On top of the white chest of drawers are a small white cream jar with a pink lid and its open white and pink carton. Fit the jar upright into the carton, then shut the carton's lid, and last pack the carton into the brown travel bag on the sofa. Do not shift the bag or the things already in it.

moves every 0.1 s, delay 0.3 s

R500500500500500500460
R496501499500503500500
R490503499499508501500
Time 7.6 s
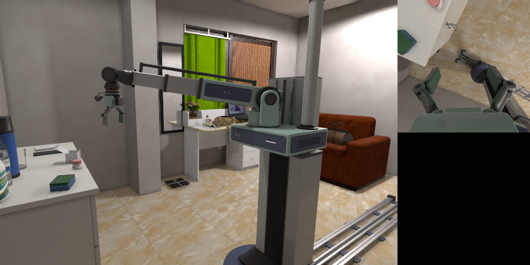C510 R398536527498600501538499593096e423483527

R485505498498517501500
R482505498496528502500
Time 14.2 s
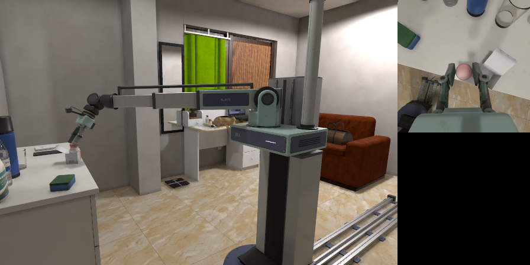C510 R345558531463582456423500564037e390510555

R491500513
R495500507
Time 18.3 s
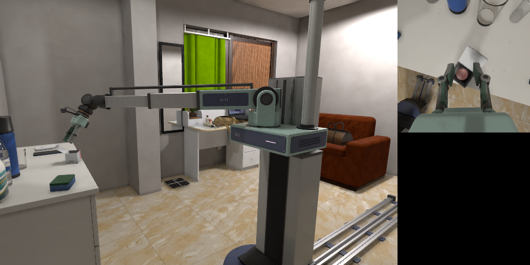C510 R331559545465583456422500563036e376511566

R460496492511500492500
R466505493
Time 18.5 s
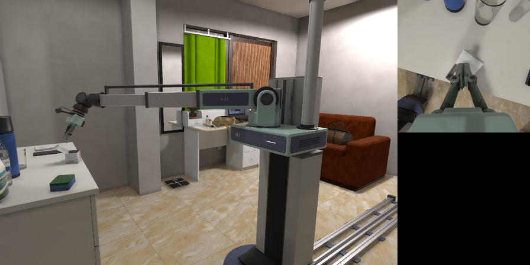C510 R328558545468586460422501563001e371509564

R473515495
R482523496
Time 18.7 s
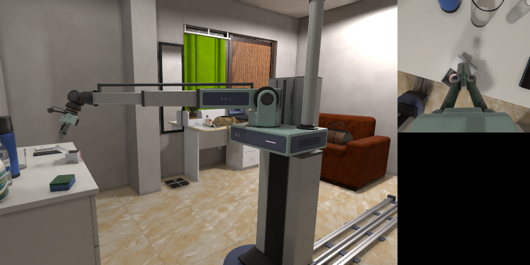C510 R322558544472589464422500563000e362507560

R488526498
R494524499
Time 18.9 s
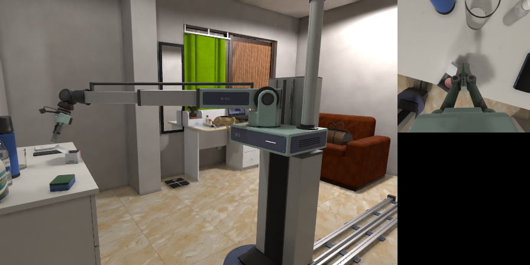C510 R314558542476592470422500563000e354505557

R500517500
R506505501
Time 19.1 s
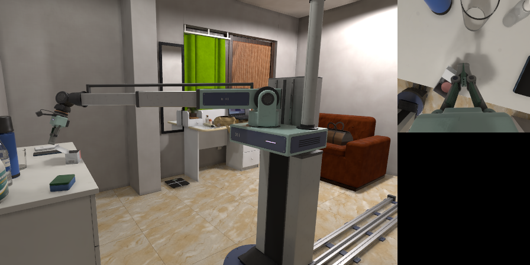C510 R312562542477593470422500563000e350508556

R511494503
R516485504
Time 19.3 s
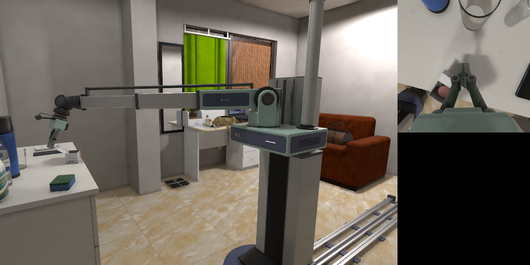C510 R311565541477593471422500563000e349512556

R521480505
R526480506
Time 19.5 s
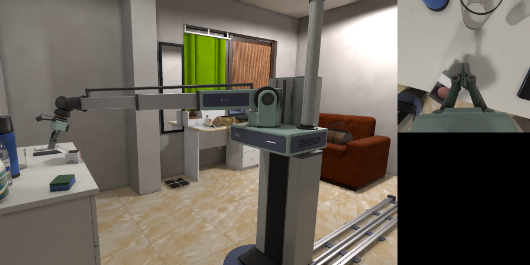C510 R311567542476593470422500563000e349513556

R530483508
R534490508
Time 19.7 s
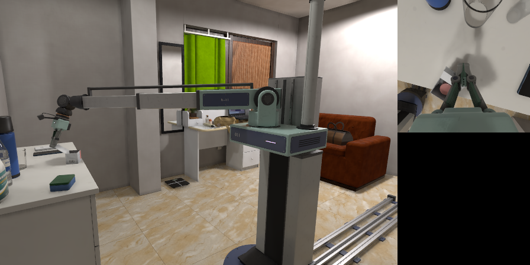C510 R314564542476593470422500563000e352512556

R535497508
R532505507
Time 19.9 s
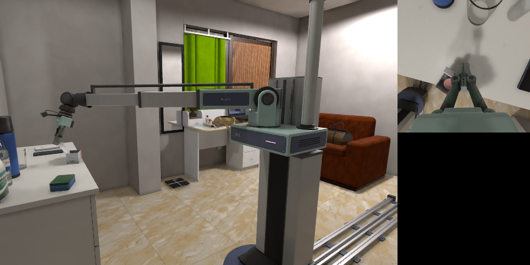C510 R318561543476593471422500563000e355509557

R528511507
R523517506
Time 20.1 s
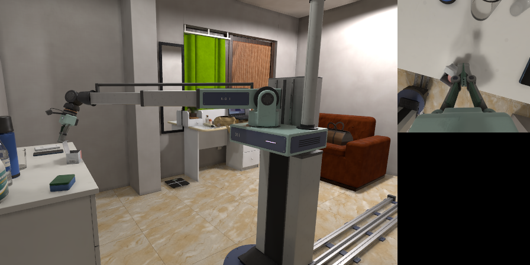C510 R324559545476593471422500563000e361507558

R519520505
R513520503
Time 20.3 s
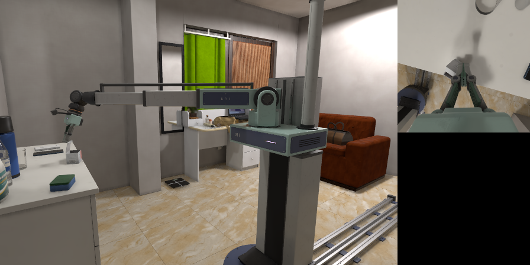C510 R328559546476593471422500563000e366507559

R508518502
R504517501
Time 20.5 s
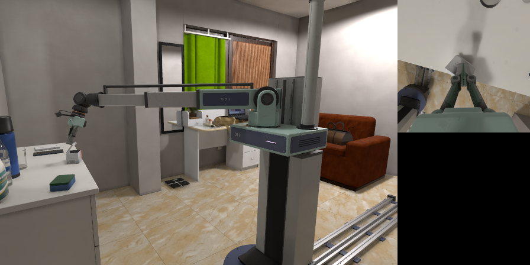C510 R333563547476593470422500563000e370509560

R502515501
R501511500
